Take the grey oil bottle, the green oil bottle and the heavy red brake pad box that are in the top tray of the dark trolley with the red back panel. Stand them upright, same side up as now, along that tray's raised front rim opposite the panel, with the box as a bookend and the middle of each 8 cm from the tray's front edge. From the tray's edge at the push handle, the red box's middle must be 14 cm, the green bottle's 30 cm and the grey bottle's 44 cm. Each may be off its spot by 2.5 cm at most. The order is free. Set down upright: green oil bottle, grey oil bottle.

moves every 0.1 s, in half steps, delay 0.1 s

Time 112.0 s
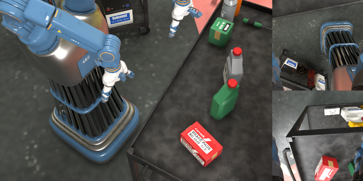C557 R463765427500600500560500580115t500428616i515570617m485570617e399668439 L529761500500600500440500420115t500572616i515429617m485429617e477669543

hold
R500504500 L500504500
R500514500e500514500 L500512500e500514500
R500526500e498528500 L500526500e498528502
R498538502e500538500 L498538502e500538500
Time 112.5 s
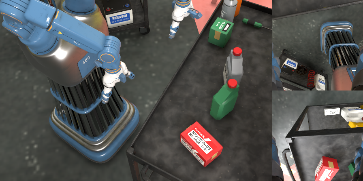C557 R463767427500600500560500580115t500428616i515570617m485570617e399669439 L529763500500600500440500420115t500572616i515429617m485429617e477670543

R498546500e502542498 L498546502e502542498
R500550500e504544498 L500550500e502544498
R500544500e502542500 L500544500e502542498
R500538500e500540500 L500538500e500540500
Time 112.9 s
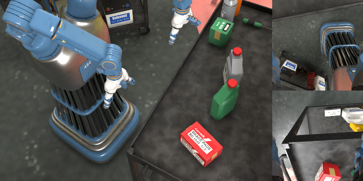C557 R463778427500600500560500580115t500428616i515570617m485570617e400679439 L529774500500600500440500420115t500572616i515429617m485429617e477679543

R498536502e498538500 L498538500e500540500
R498538500e500538500 L498538502e500540500
R500538500e500538500 L500538502e500538500
R500536500e500538500 L500536500e500538500
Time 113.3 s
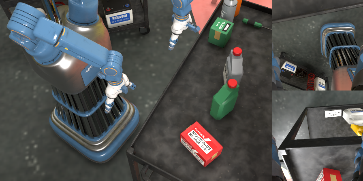C557 R463786427500600500560500580115t500428616i515570617m485570617e400688439 L529782501500600500440500420115t500572616i515429617m485429617e477688543

R500536500e500538500 L500536500e500538500
R500536500e500538500 L500536500e500538500
R500536502e498538500 L500536500e500538500
R498534502e498538502 L498534500e498538502
